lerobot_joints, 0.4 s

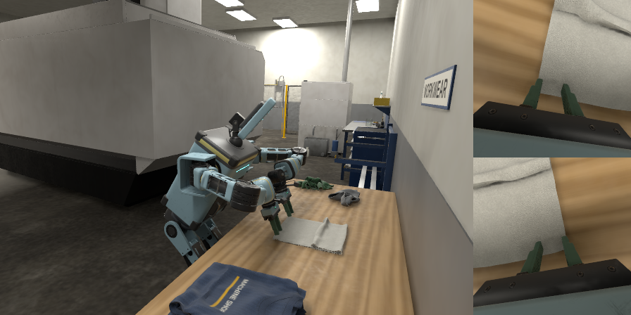R joints 121 36 -104 137 58 -86 105, 406 -120 839, 39 0 -92, 0 -100 0, 38. L joints 121 33 -104 137 56 -87 107, 405 113 841, 42 1 -91, 0 -100 -1, 38. Torso joints 361. Base. Camera 743 -1387 1449, -39 90 -20, 91 40 2
{"right_j1.pos": 121.0, "right_j2.pos": 35.6, "right_j3.pos": -104.1, "right_j4.pos": 136.9, "right_j5.pos": 57.8, "right_j6.pos": -85.7, "right_j7.pos": 104.6, "right_grip.pos": 35, "left_j1.pos": 121.1, "left_j2.pos": 33.5, "left_j3.pos": -104.5, "left_j4.pos": 137.3, "left_j5.pos": 56.4, "left_j6.pos": -87.3, "left_j7.pos": 107.2, "left_grip.pos": 35, "t1.pos": 360.8, "forward.pos": 0.0, "left.pos": 0.0, "turn_left.pos": 0.0}

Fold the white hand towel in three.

{"right_j1.pos": 118.2, "right_j2.pos": 35.3, "right_j3.pos": -106.3, "right_j4.pos": 137.0, "right_j5.pos": 52.4, "right_j6.pos": -85.6, "right_j7.pos": 106.1, "right_grip.pos": 35, "left_j1.pos": 119.0, "left_j2.pos": 32.9, "left_j3.pos": -107.5, "left_j4.pos": 136.8, "left_j5.pos": 51.4, "left_j6.pos": -86.2, "left_j7.pos": 108.7, "left_grip.pos": 35, "t1.pos": 361.6, "forward.pos": 0.1, "left.pos": 0.0, "turn_left.pos": 0.0}
